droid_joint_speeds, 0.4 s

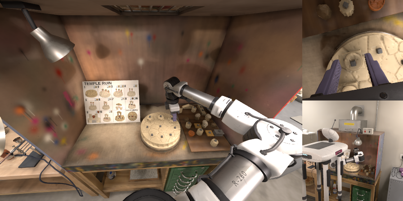R joints 70 104 -86 107 -83 95 -52, 699 -161 981, 1 -17 -99, -100 0 -1, 44. Torso joints 627. Base. Head -2 36. Camera 257 -3 1433, 80 -3 -59, -4 -100 0

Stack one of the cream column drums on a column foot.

[0.31, -0.15, -0.01, -0.29, 0.10, -0.07, 0.07, 0.62, 0.000, 0.000, 0.000, 0.000, 0.00, 0.00]
